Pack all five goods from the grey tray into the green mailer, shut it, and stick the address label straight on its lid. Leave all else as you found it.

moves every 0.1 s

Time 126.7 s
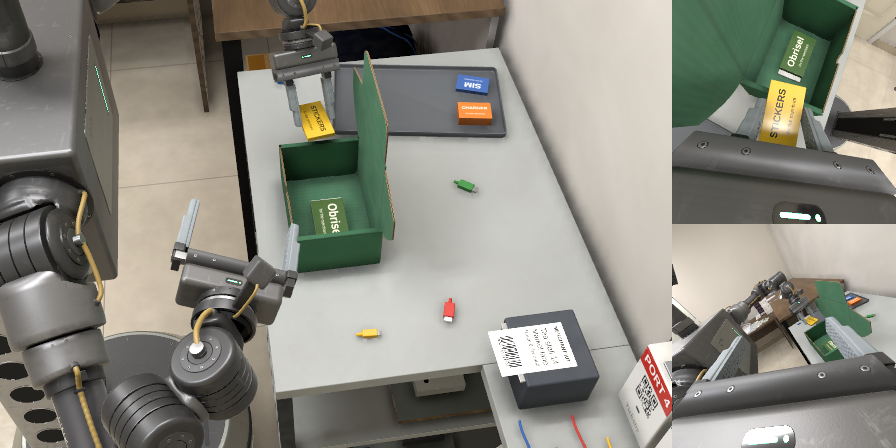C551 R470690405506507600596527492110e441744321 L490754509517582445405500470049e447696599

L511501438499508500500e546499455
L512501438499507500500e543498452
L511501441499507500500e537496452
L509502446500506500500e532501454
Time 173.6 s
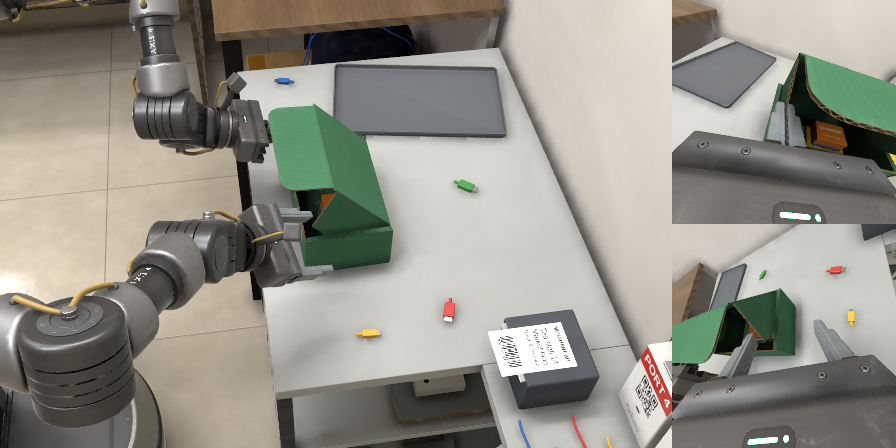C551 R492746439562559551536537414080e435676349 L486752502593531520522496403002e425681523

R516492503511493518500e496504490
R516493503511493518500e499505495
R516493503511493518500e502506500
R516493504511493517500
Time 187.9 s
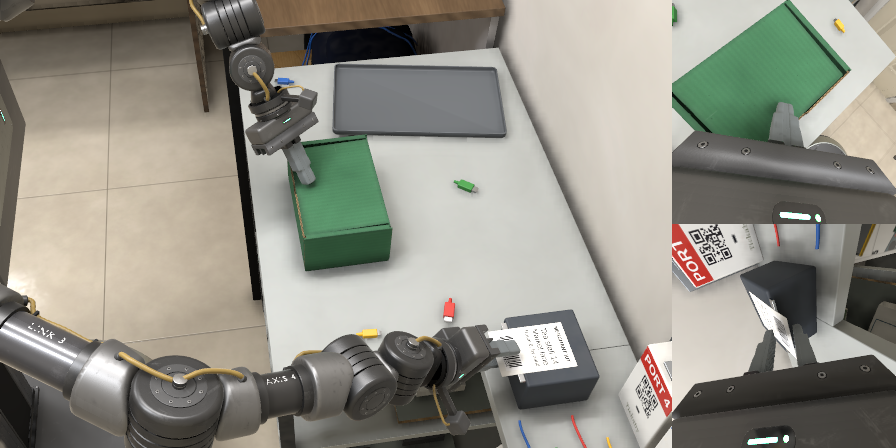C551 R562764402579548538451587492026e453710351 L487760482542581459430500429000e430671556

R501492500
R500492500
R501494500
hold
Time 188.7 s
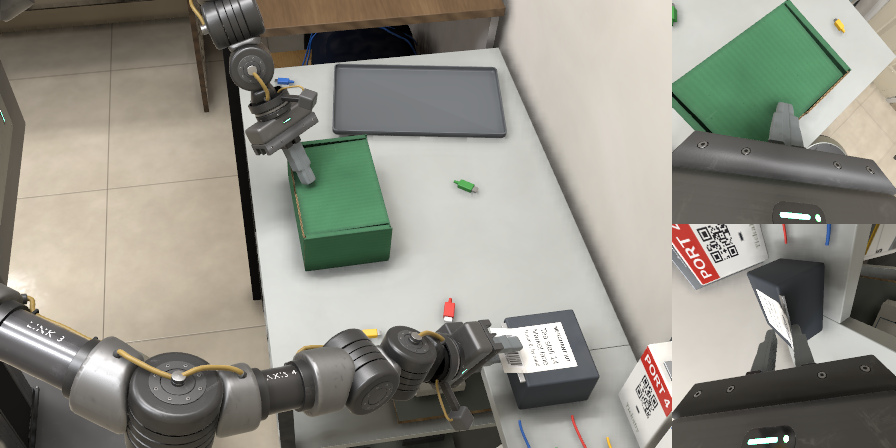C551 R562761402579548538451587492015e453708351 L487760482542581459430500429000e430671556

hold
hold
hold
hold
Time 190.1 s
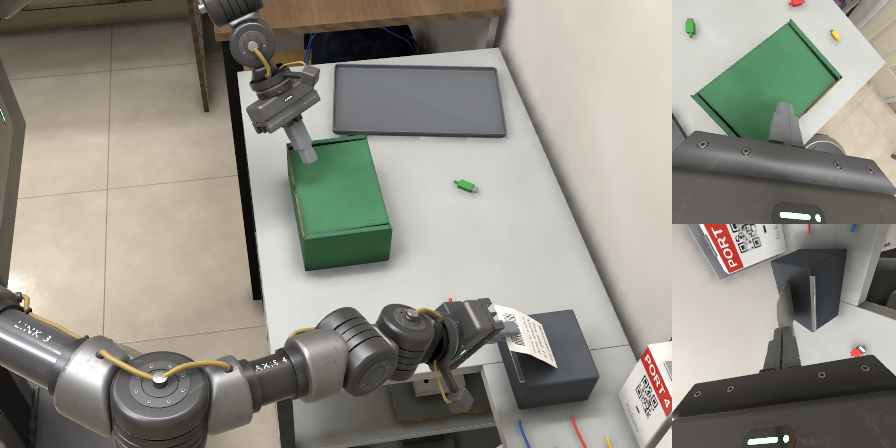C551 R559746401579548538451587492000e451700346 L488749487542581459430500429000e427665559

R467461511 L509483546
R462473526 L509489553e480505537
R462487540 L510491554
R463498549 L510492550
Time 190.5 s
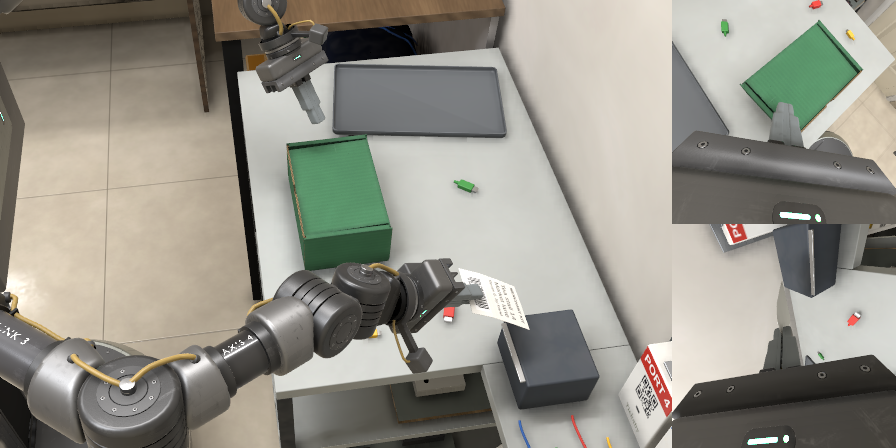C551 R545737412579548538451587492000e447692341 L492745506542581459430500429000e419666572

R464501551 L510493544
R463503550e509495516 L506495531
R463502550e511493521 L503496519
R463501551e512493525 L501498509
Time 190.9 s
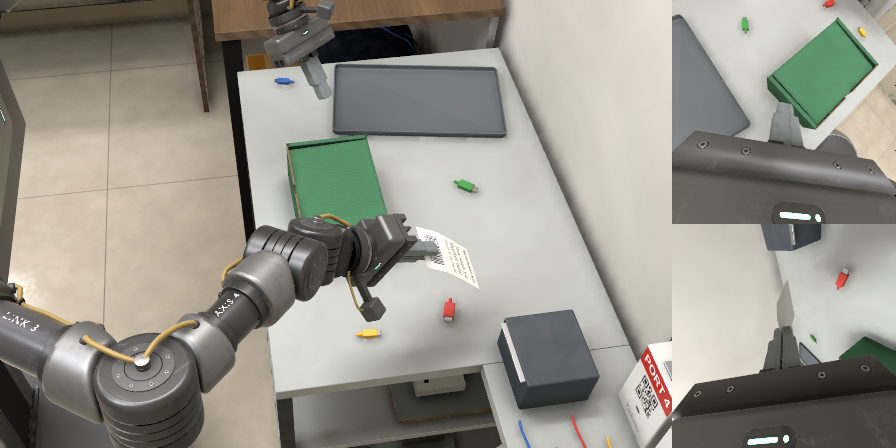C551 R533737428579548538451587492000e450691346 L494743516542581459430500429000e415666578

R464502551500499501500e514493530 L501499504
R464503551e515493535
R463502551e515494539
R463501550e515493545
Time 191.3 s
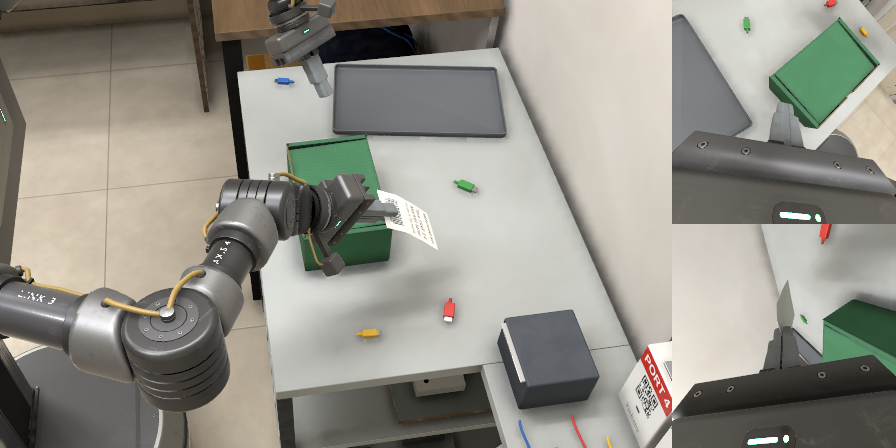C551 R518738450578549539450586492000e456688358 L494743517542581459430500429000e414666578

R463501551e514491551
R464502551e512491556
R464502550e509491560
R465502548500499500500e506491561
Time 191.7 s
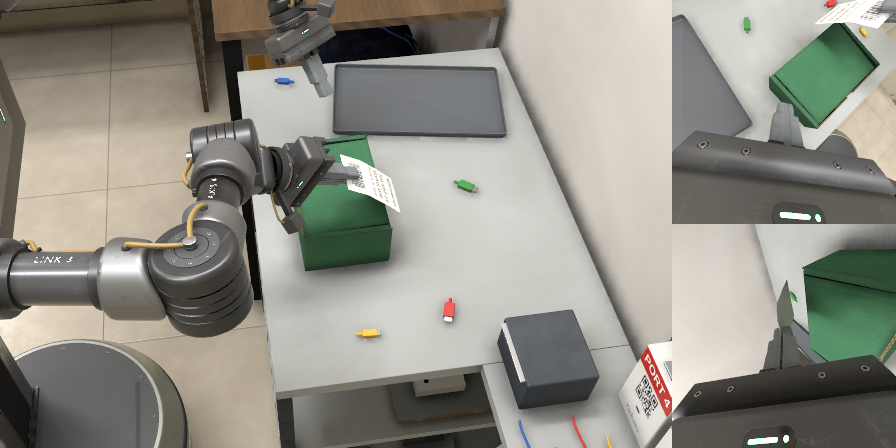C551 R504739469578549539450586492000e461685379 L494743517542581459430500429000e414666578

R468501543e502491558
R477501532
R485500521
R493500510
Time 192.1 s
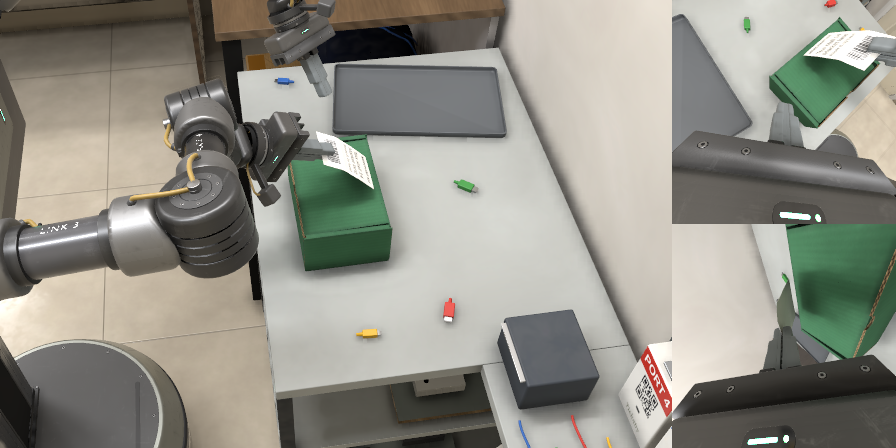C551 R496739480578549539450586492000e461683397 L494743518542581459430500429000e414666578

hold
hold
hold
hold
R501505499
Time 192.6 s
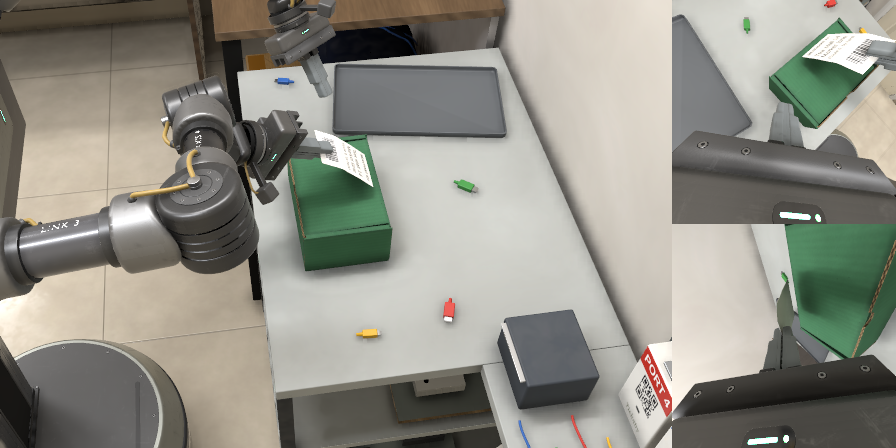C551 R495739481578549539450586492000e461683398 L494743517542581459430500429000e414666578

R501511498
R499517496
R496520496501500499500
R492522497
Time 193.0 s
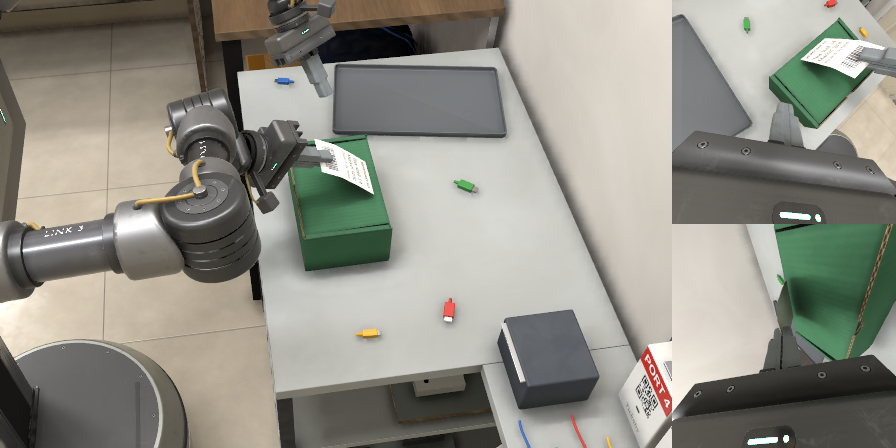C551 R495745480578548539451587492000e462687397 L494743517542581459430500429000e414666578

R490521498
R490520499e501511506
R492519499500500500515
R495516499
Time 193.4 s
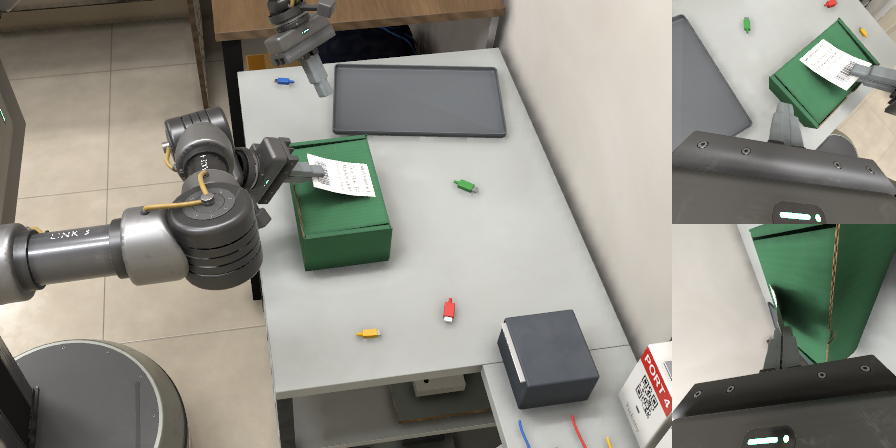C551 R492752479579548540451587492003e462692399 L494743518542581459430500429000e414666578

R497513499
hold
R499503500
hold
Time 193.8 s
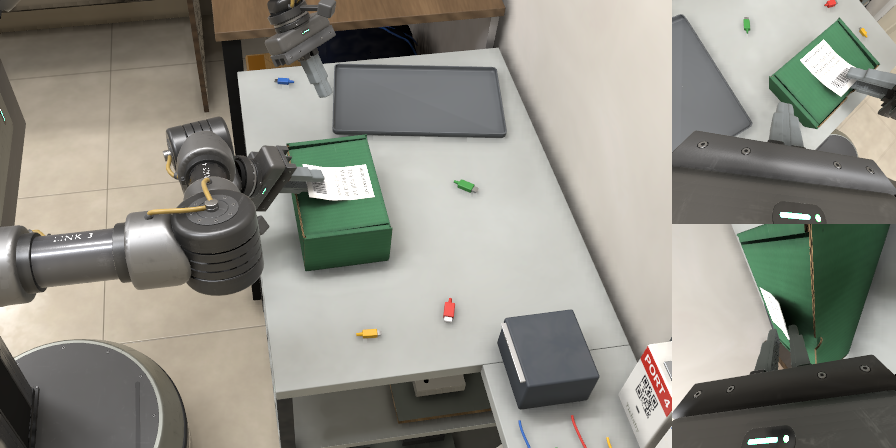C551 R491756479578548540451587492015e462695399 L494743517542581459430500429000e414666578

hold
hold
hold
hold
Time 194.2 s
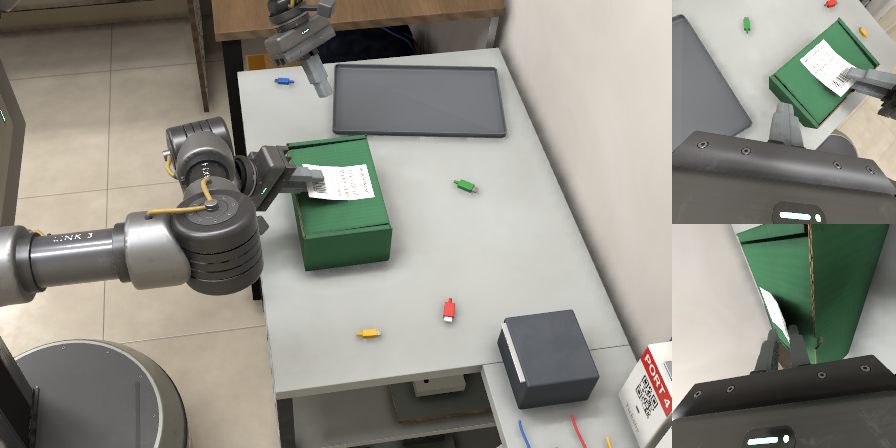C551 R491756479578548540451587492015e462695399 L494743517542581459430500429000e414666578

R500500500
hold
R497498499
R492495497
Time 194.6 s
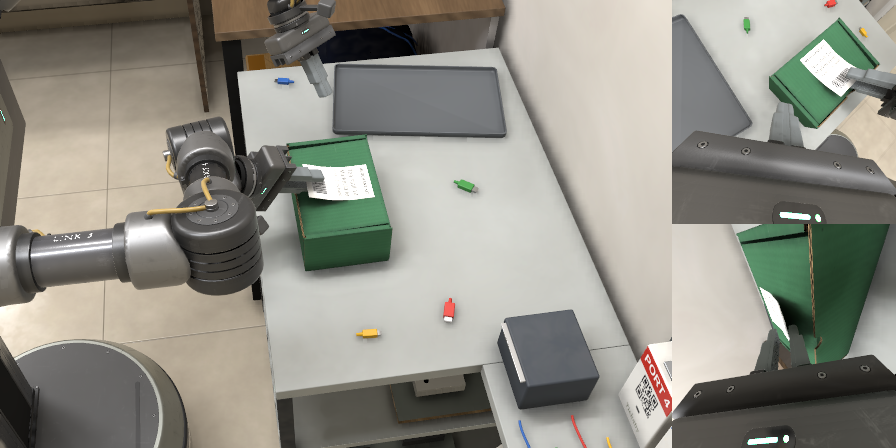C551 R491756479578548540451587492015e462695399 L494743517542581459430500429000e414666578

R485490494e498486513
R481487491e495473519
R486478486e493458512 L501500497500501500500
R498469481499500500540e491447494 L503502491500502500500
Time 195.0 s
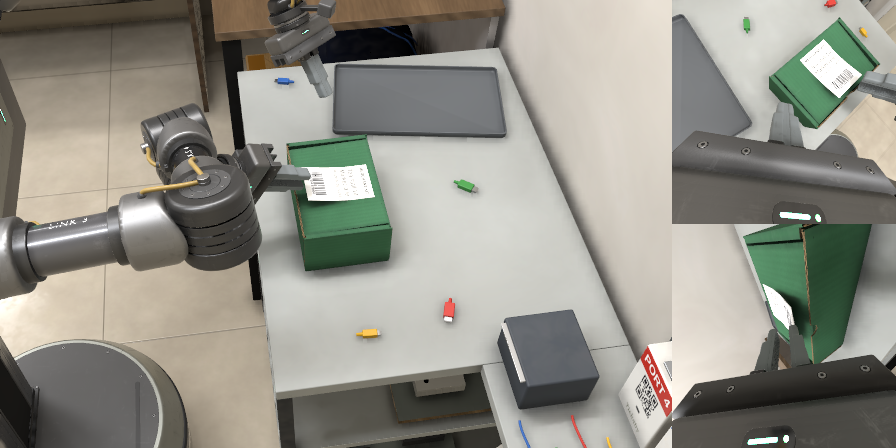C551 R485751476578548540451587492015e461686404 L494743517542581459430500429000e415666578

R512464473498498501540e493454459 L507505480500505500500
R521465467497494502540 L511508467500508500500
R525475465496489503540 L516510456500510499500
R526485466495484502540 L518511449500512499500
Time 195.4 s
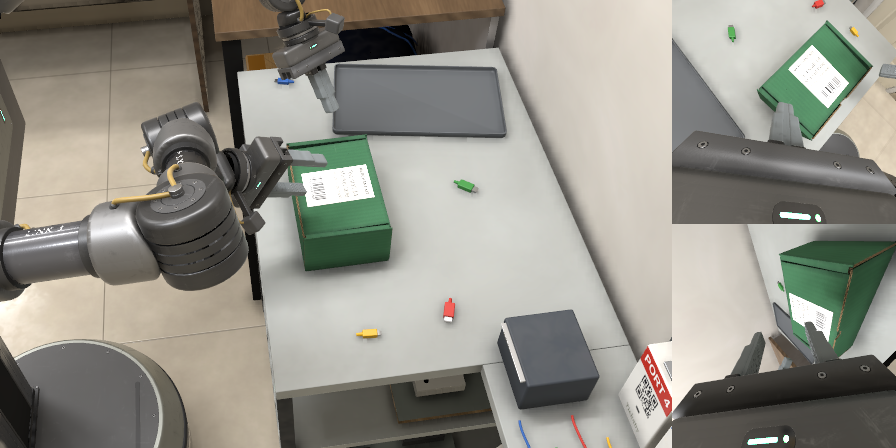C551 R489740467576550542451586488057e459675382 L497745510539581456425500434000e421668571

R525493469494481502500 L519513448500513500500
R524496471494480502500 L518513450500513500500
R523496472493480502500 L515517455500510500500
R523497471493480502500e482508457 L511523463500506499500
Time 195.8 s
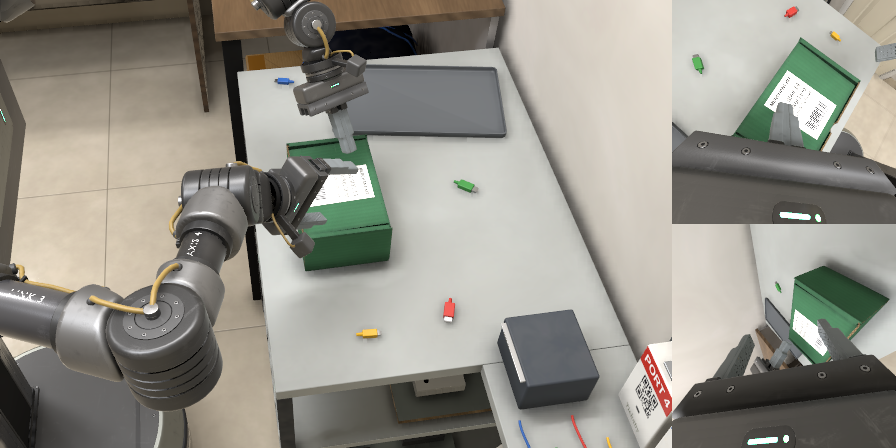C551 R500737454561557555454582467089e453683354 L505751488530581450414500448000e432674555

R523497470494480502500e485502470 L506524474500503500500
R524498470494481502500e487500476 L504519485
R523498471493481502500e491497485 L502512493
R522498471493481502500e495496493 L500509498
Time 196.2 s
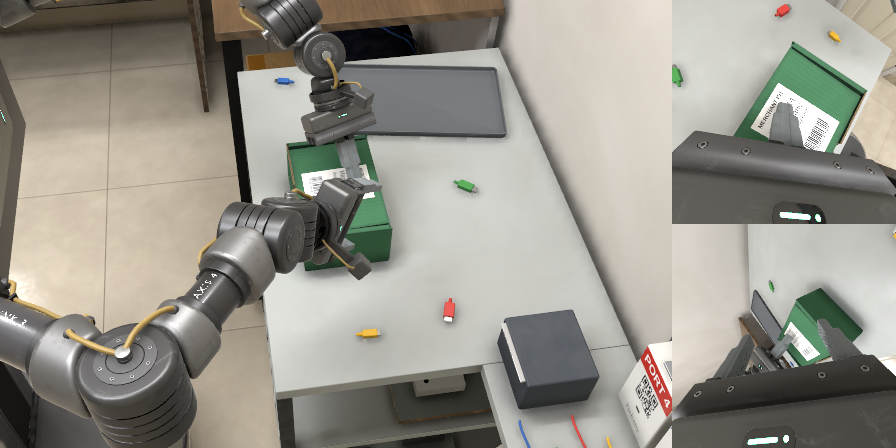C551 R509736443545563563462577449089e448683344 L507758480529581449413500451000e436680549

R521498472493481502500e499493501 L500506500
R519498473494483502500 L500503501
R515498479496487502500 L500497501
R510499486497491502500 L499490501500500500500
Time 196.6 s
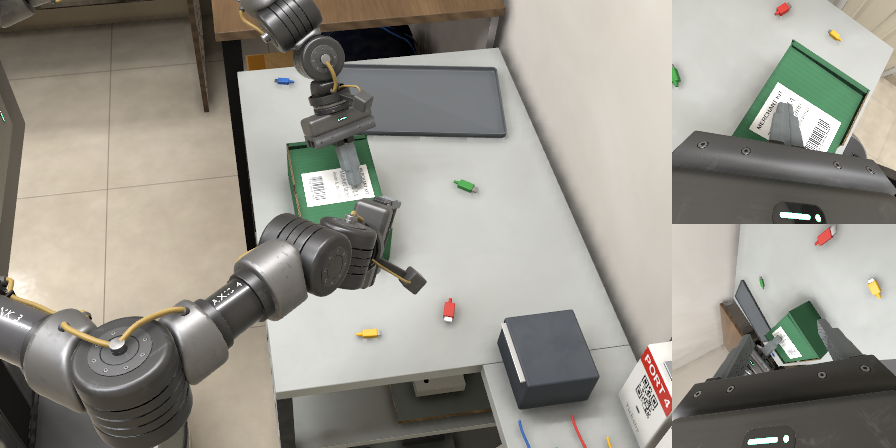C551 R516735432528569567473572436089e448681345 L507759480529581449413500451000e436680549

R505500493 L487488498
R501499498499498500500 L470493495e491485514
R499499500 L468501495
L482507498
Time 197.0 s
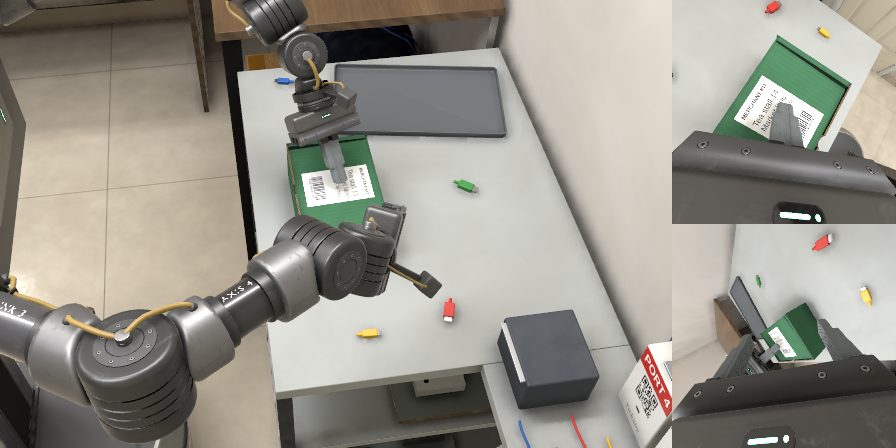C551 R517735431525570567476571434089e449680347 L499757479529581449413501451000e433676552

L496510500
L501511500
L501507500
hold
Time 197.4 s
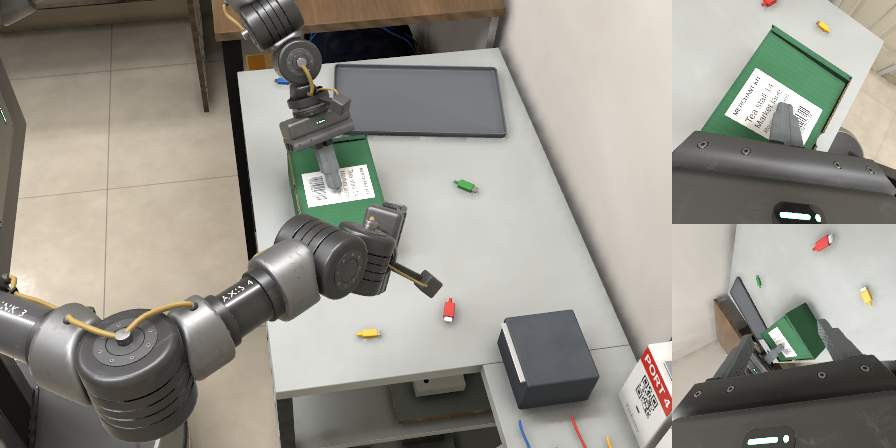C551 R518735431525570567476571434089e449680347 L498760479529581449413500451000e434677553

L499497500
L498491500
L488489498
L471493496
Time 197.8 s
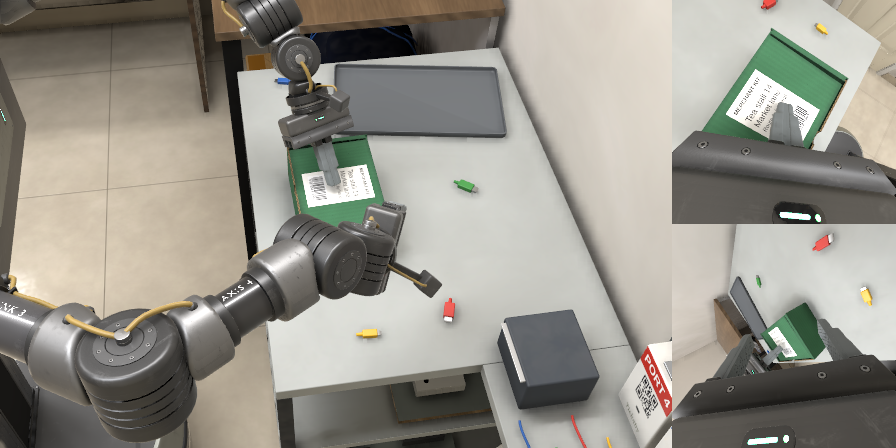C551 R518735431525570567476571434089e449680347 L497757479529581449413500451000e433676554

L469501495
L481507497
R500500500 L496510499
L501511500
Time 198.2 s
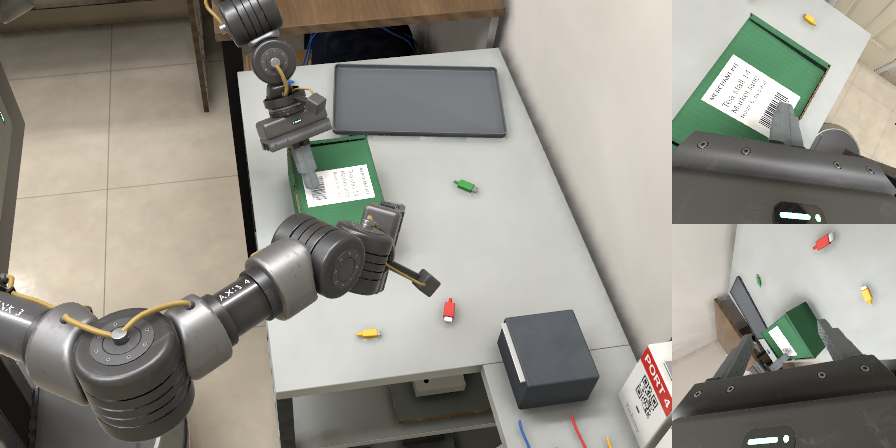C551 R517734431525570567476571434089e449680347 L489759477529581449413500451000e432676557

L501507500
hold
hold
hold
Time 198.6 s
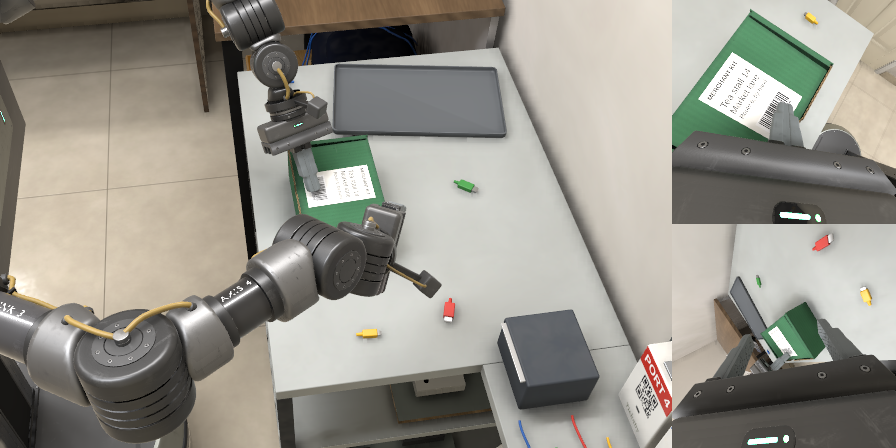C551 R518735431525570567476571434089e449680347 L489760477530581449413501451000e432676557

hold
hold
L499495501
L499488501
L500483500
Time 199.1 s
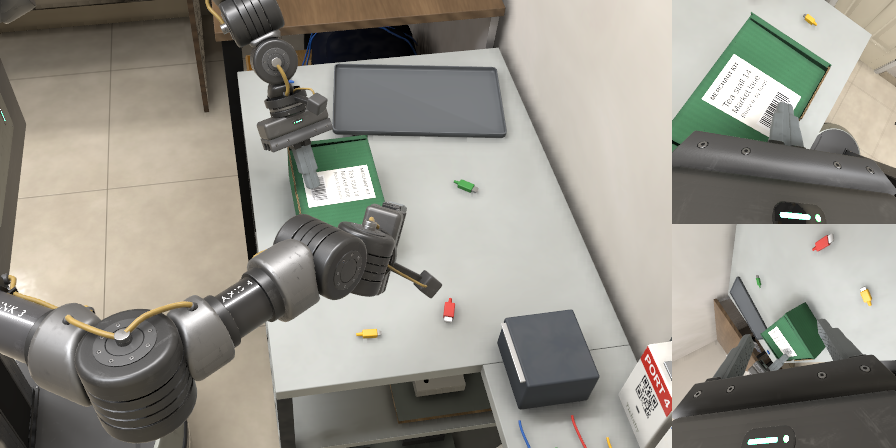C551 R518735431525570567476571434089e449680347 L489758478529581449413500451000e431675557

L500483501500500500540
L500478508500500500540e492483505
L501473518500500500540
L502472533500500500540
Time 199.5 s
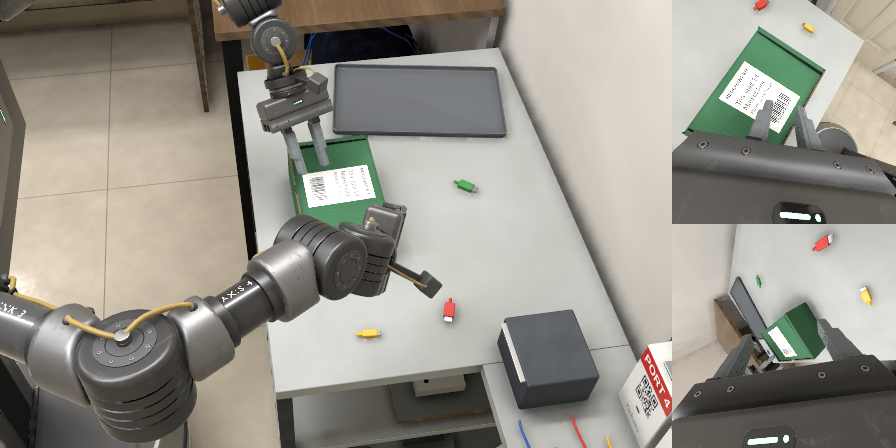C551 R518735430525570567476571434089e449680347 L489749481529581449413500451038e429669559

L502476544500500500540
L503479552500500500540
L503481553500500500531
L504481552
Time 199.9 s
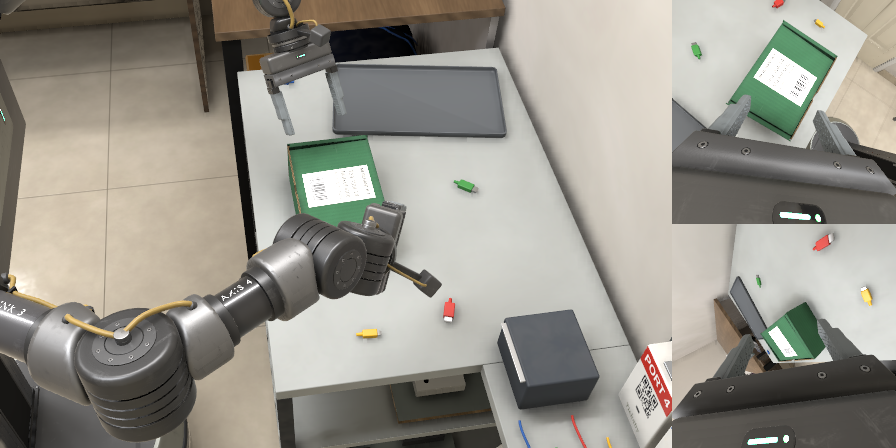C551 R518735431525570567476571434089e449680347 L490741501529581449413500451090e421666570

L504481550
L504482547
L502485540
L502489531e489501513
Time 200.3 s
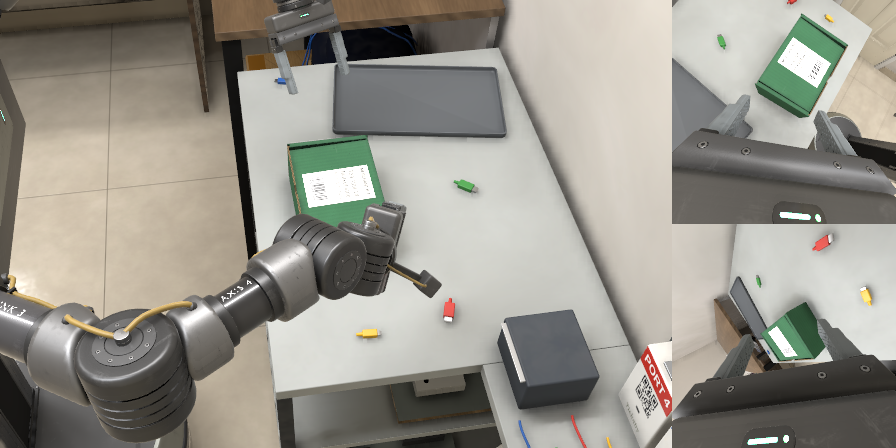C551 R518735431525570567476571434089e449680347 L491735516529581449413500451090e413664578

L501493519
L501496509
hold
hold
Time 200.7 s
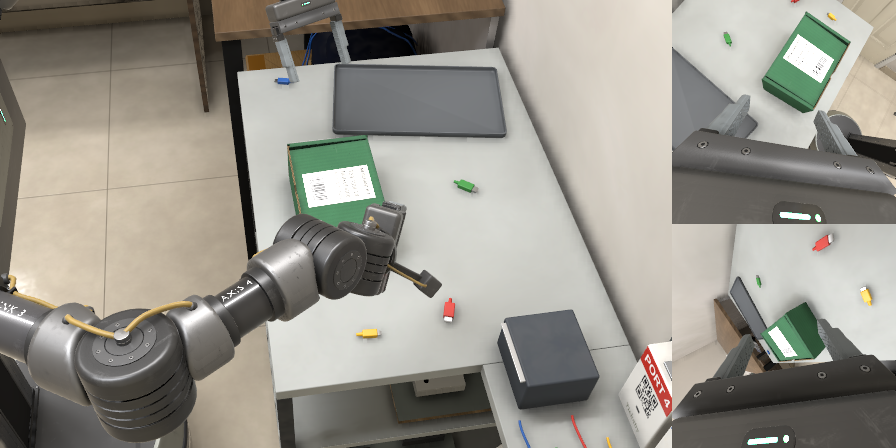C551 R518735431525570567476571434089e449680347 L492733521529581449413500451090e412664580

hold
hold
hold
hold
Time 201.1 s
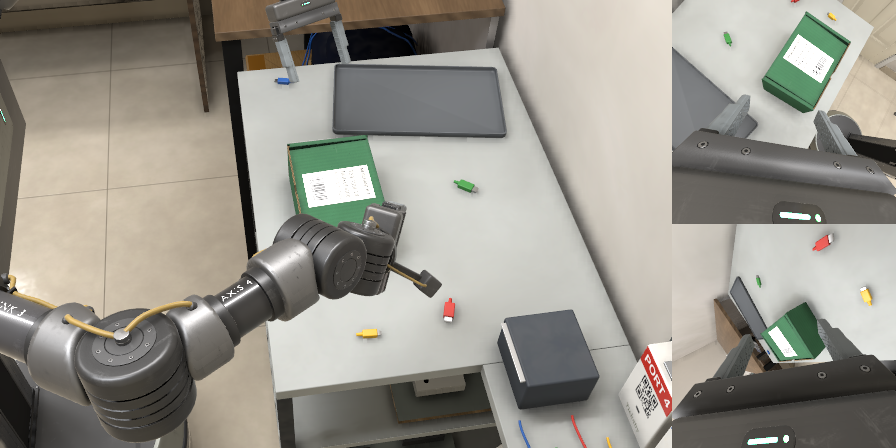C551 R518735431525570567476571434089e449680347 L492733521529581449413500451090e412664580

hold
hold
hold
hold
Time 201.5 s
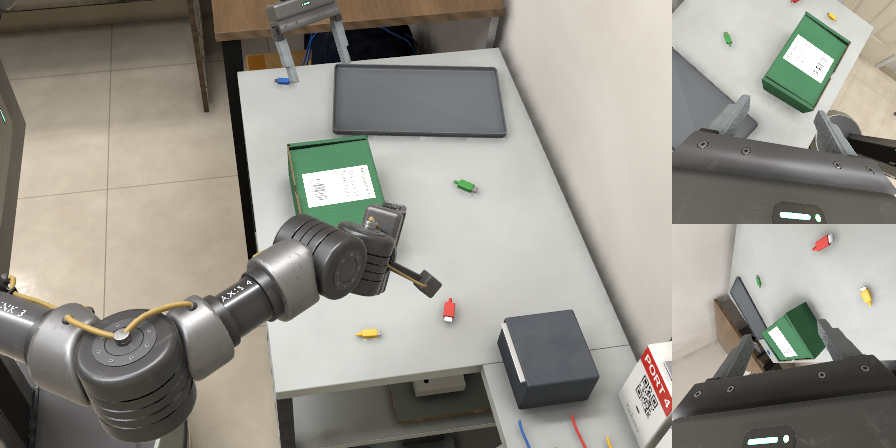C551 R518735431525570567476571434089e449680347 L492733521529581449413500451090e412664580

done
